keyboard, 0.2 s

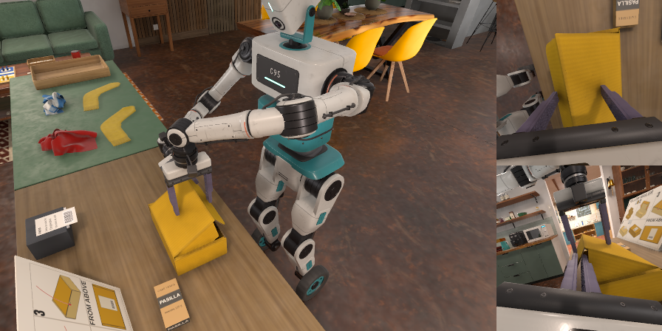R -186 691 795, 51 0 -86, -78 41 -47, 8. L -169 690 689, 1 100 0, -87 1 -50, 97. Base. Camera 818, 0 62 79, 100 0 0

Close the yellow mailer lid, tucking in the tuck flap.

R> a7 w11 L> a1 s1 q1 x1
